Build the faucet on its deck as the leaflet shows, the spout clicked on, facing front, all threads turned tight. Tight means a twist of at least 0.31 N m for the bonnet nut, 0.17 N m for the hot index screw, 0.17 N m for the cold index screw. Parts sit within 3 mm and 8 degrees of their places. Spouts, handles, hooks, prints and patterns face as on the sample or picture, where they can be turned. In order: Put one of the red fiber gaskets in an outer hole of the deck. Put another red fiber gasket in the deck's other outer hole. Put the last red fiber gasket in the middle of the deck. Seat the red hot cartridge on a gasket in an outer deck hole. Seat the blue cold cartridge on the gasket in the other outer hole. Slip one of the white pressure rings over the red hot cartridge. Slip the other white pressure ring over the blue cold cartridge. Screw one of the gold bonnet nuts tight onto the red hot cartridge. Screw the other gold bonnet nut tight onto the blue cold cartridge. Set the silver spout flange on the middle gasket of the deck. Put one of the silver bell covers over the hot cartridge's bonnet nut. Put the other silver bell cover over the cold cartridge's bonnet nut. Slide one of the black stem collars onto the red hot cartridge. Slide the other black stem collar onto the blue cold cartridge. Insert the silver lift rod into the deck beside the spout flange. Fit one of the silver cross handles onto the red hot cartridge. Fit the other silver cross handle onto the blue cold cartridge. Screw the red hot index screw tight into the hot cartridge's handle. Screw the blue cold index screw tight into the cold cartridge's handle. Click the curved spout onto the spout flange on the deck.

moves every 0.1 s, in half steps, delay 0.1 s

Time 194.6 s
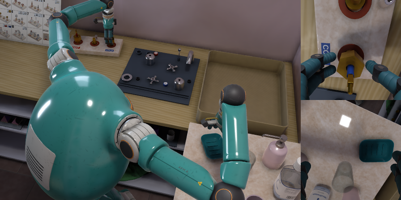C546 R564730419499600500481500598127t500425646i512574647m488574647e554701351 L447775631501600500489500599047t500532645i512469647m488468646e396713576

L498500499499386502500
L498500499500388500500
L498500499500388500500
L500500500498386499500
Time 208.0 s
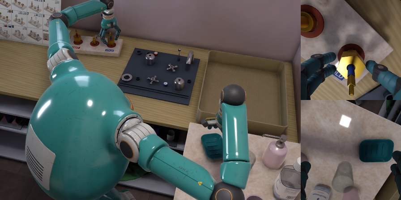C546 R564730419499600500481500598127t500425646i512574647m488574647e554701351 L446775631500600500573500569047t500533646i512468647m488468647e397713576

L500500500500386500500
L499500502500386500500
L500500500500386500500
L498500499499388502500
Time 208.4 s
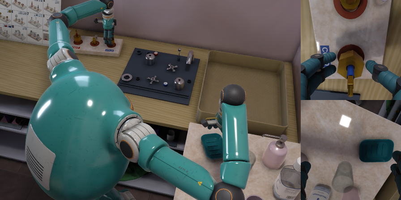C546 R564730419499600500481500598127t500425646i512574647m488574647e554701351 L447775631501600500497500600047t500533646i512468647m488468647e396713576

L498500499497388501500
L500500500498386499500
L500500500500386500500
L498500499499386502500
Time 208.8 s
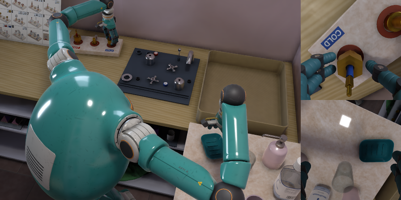C546 R564730419499600500481500598127t500425646i512574647m488574647e554701351 L446775631500600500423500564047t500533646i512468647m488468647e396713576

L498500499499390502500t500496500i500505500m500505499
L500500500500402500500t500495500m500506500
L501500498500418500500t500495500i500505500
L500500500500452500500t500495500i500506500m500505500
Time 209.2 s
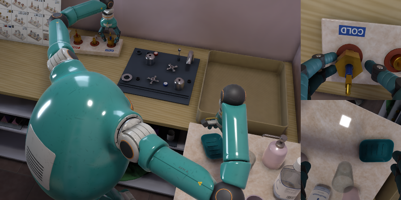C546 R564730419499600500481500598127t500425646i512574647m488574647e554701351 L446775631500600500400500500042t500530646i512471647m488471647e396713576

L500500500500484500500t500495500i500500499m500502500
Lt500495500i500499500
Lt500499499i500502499m500502499
Lt500487495i500512497m500512496
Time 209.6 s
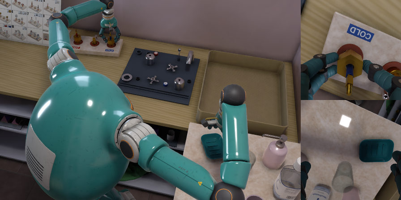C546 R564730419499600500481500598127t500425646i512574647m488574647e554701351 L446775631500600500402500479035t500525645i512473647m488473647e396713576

Lt500476489i500522493m500523492
L497500501500504500500t500468484i500528490m500529489
L497500501500528500500
L497498501500558500500t500469485
L499498502500584500500
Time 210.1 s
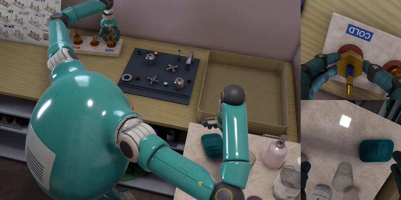C546 R564730419499600500481500598127t500425646i512574647m488574647e554701351 L446776631500600500400500493031t500523644i512475646m488475646e396713576

L499498502500598500500
L500498500502604501500
L500498500503604499500
L500498500501604498500
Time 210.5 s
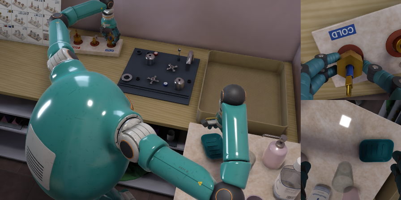C546 R564730419499600500481500598127t500425646i512574647m488574647e554701352 L446776631500600500421500561031t500523644i512475646m488475646e396713576

L500498500500604500500
L500498500502604501500
L500498500502602501500
L500498500500590500500
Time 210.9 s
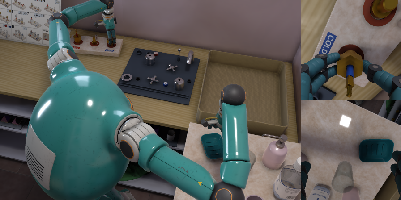C546 R564730419499600500481500598127t500425646i512574647m488574647e554701351 L447776631500600500477500597031t500523644i512475646m488475646e396713576

L500498500500576500500
L501500498501560498500
L499500497503546499500
L499500497500540500500
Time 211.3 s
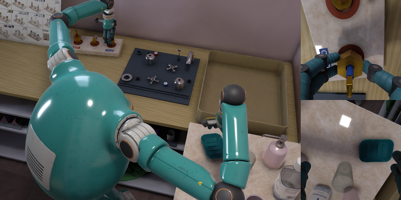C546 R564730419499600500481500598127t500425646i512574647m488574647e554701351 L447776631500600500538500593031t500523644i512475646m488475646e396713576

L498500499500538500500
L499502497500538500500
L499502497500538500500
L499502497500538500500
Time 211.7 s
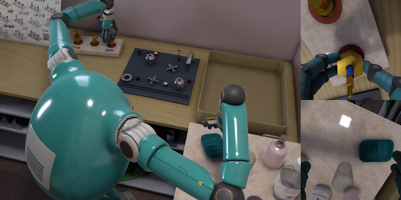C546 R564730419499600500481500598127t500425646i512574647m488574647e554701351 L447776631500600500562500578031t500523644i512475646m488476646e397713576

L499504497500538500500
L499504497500538500500
L499504497500540500500
L499504497501540498500
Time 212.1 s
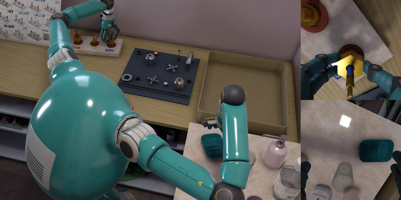C546 R564730419499600500481500598127t500425646i512574647m488574647e554701351 L447776631500600500582500558031t500523644i512475646m488476646e397713576

L499504497501538498500
L499504497500528500500
L499504497500518500500
L500504496500514500500i500523491m500526490
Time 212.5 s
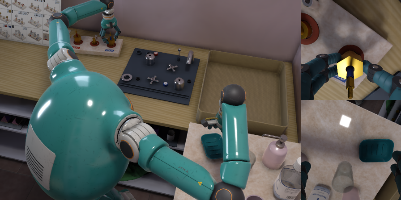C546 R564730419499600500481500598127t500425646i512574647m488574647e554701352 L447776632500600501593500537029t500523644i512478646m488476646e397713576

L500504496500514500500
L500504496497514501500
L500504494497514501500i500520492
L500504494500514500500
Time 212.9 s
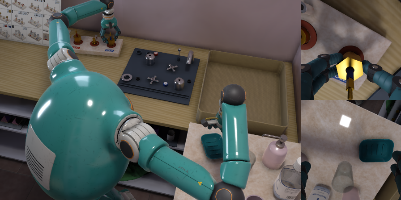C546 R564730419499600500481500598127t500425646i512574647m488574647e554701351 L447776632500600500596500528028t500523644i512480645m488476646e397713576

L498504495500514500500
L498504495500514500500
L500504496499516502500
L500504496497516501500
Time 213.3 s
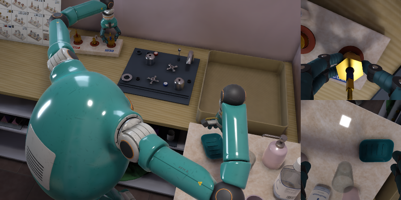C546 R564730419499600500481500598127t500425646i512574647m488574647e554701351 L447776632500600501598499519028t500523644i512480645m488476646e397713576

L498502495498514499500
L498502495500514500500
L498504495500514500500
L500504496499516502500
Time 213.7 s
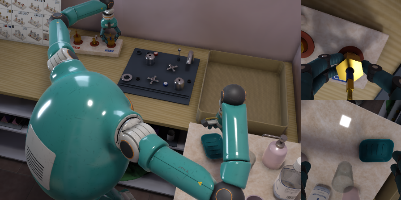C546 R564730419499600500481500598127t500425646i512574647m488574647e554701351 L447776631501600500599499511027t500523644i512481645m488476646e396713576

L500504496499516502500
L498504495500516500500i500517494
L500500500500498500500
hold
